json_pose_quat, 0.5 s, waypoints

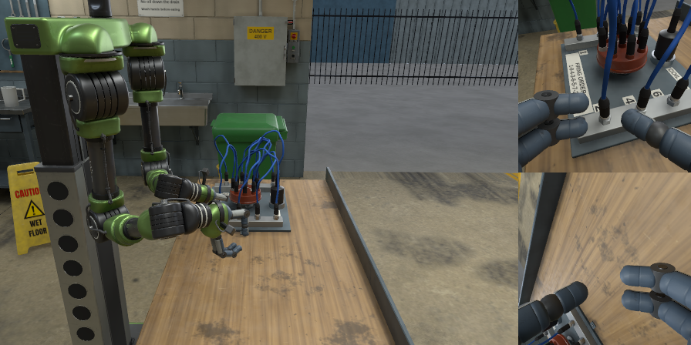R 447 -305 206, 57 33 -75, -53 -54 -65, 26, tips 0 -22 129, 12 21 130, -12 21 130. L 325 77 168, 22 88 -42, 95 -29 -11, 26, tips 0 22 129, 12 -21 130, -12 -21 131. Base. Camera 489 -1193 750, 0 93 -36, 100 0 1
{"right": {"position": [0.447, -0.305, 0.206], "rotation": [0.287, -0.853, 0.382, -0.208], "gripper": 0.026, "thumb": [0.000, -0.022, 0.129], "index": [0.012, 0.021, 0.130], "middle": [-0.012, 0.021, 0.130]}, "left": {"position": [0.325, 0.077, 0.168], "rotation": [0.357, -0.696, -0.476, -0.402], "gripper": 0.026, "thumb": [0.000, 0.022, 0.129], "index": [0.012, -0.021, 0.130], "middle": [-0.012, -0.021, 0.131]}, "base": [0.000, 0.000, 0.000]}

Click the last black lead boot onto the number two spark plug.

{"done": true}
